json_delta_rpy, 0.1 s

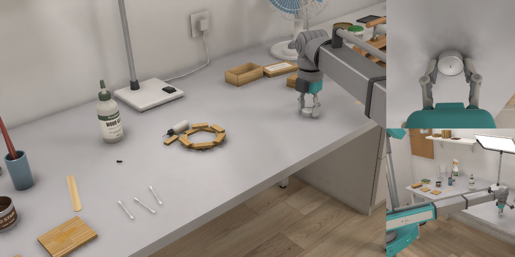R 448 820 16, 0 1 -100, 0 -100 -1, 37. Camera -417 107 581, 48 73 -48, 80 -59 -8

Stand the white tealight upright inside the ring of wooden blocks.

{"arm": {"position": {"x": 0.0, "y": 0.0, "z": 3.0}, "grip": 0.40}}
